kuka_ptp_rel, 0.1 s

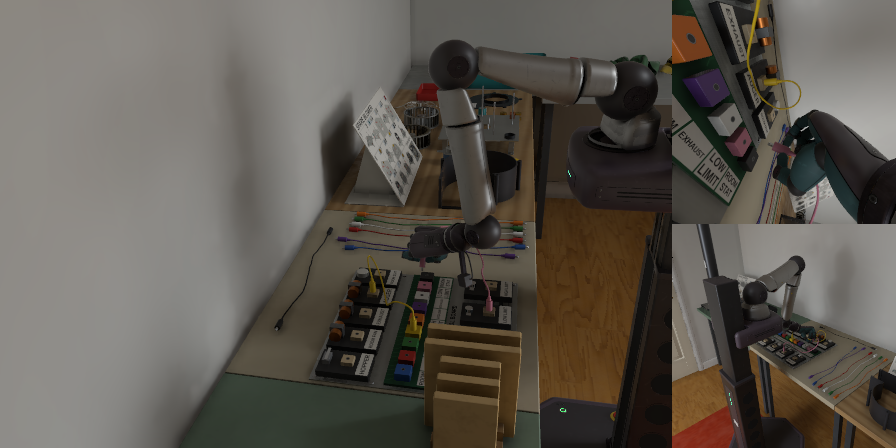R joints -14 78 11 111 50 -73 -53, 467 16 82, 16 -68 -72, 99 13 9, 3, tips 18 34 106, 18 58 108, 6 45 65, -10 42 58, -21 41 52. Torso joints 864. Base. Camera 279 1360 885, 25 -85 -46, -97 -25 -6

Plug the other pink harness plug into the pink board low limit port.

PTP_REL {A1 -0.01, A2 0.30, A3 -0.06, A4 -0.28, A5 -0.06, A6 0.02, A7 0.04}
GRIP(0.0)
